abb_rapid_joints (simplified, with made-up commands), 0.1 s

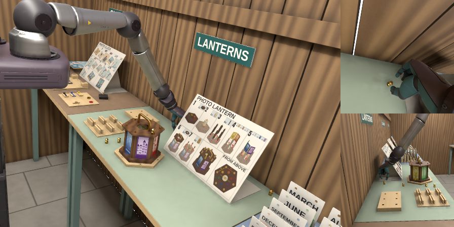R joints -18 90 -7 54 104 -19 -69, 727 107 52, 5 -2 -100, 93 -36 6, 17, tips 15 24 124, 15 69 125, 6 44 74, -10 40 66, -21 39 60. Torso joints 975. Base. Camera -32 -948 646, 51 78 -37, 86 -48 16
MoveAbsJ [-17.5,89.8,-6.7,53.5,103.8,-18.8,-69.2], v10, fine, tool0;
g_MoveTo 17.1;
Set_thumb [14.8,24.3,124.5];
Set_index [15.2,69.2,125.4];
Set_middle [6.3,43.6,74.0];
Set_ring [-9.6,39.8,65.8];
Set_little [-21.3,39.4,59.7];
Set_torso [975.4];
Set_base [0.0,0.0,0.0];

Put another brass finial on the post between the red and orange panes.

MoveAbsJ [-17.3,89.6,-6.5,53.6,103.6,-18.6,-69.7], v10, fine, tool0;
g_MoveTo 17.0;
Set_thumb [14.8,24.4,124.5];
Set_index [14.8,68.9,125.4];
Set_middle [6.3,43.7,73.8];
Set_ring [-9.6,39.8,65.9];
Set_little [-21.2,39.3,59.7];
Set_base [0.0,-0.1,0.0];
